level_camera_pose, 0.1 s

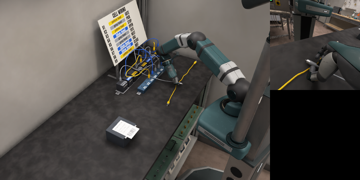R 280 1015 1313, 47 88 -2, -2 0 -100, 17, tips 17 24 107, 17 69 108, 7 43 74. Base. Camera 1027, 0 63 77, 100 0 0
R570754578547588498498500400017t500500500i500500500m500500500 B500500500

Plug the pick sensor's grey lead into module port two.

R571757578547588499497500400017i499500501
